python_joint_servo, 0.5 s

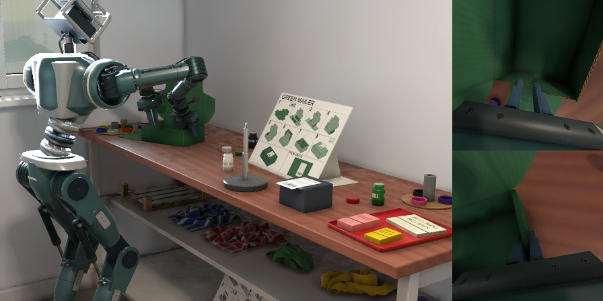R joints 103 35 -123 106 58 -50 80, 536 -137 47, 52 9 -85, 13 -99 -2, 10. L joints 96 27 -105 97 79 -73 -13, 510 90 76, 27 1 -96, -96 -8 -27, 22. Torso joints 395. Base. Camera -1303 -2071 577, 71 67 -22, 69 -73 1
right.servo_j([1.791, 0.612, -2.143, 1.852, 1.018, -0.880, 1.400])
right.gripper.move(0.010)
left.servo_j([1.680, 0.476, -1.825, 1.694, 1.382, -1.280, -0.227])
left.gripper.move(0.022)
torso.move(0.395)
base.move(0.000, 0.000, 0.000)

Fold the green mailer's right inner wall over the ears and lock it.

right.servo_j([1.693, 0.569, -2.158, 1.776, 0.933, -0.880, 1.469])
right.gripper.move(0.025)
left.servo_j([1.657, 0.466, -1.836, 1.666, 1.395, -1.274, -0.247])
left.gripper.move(0.023)
torso.move(0.393)
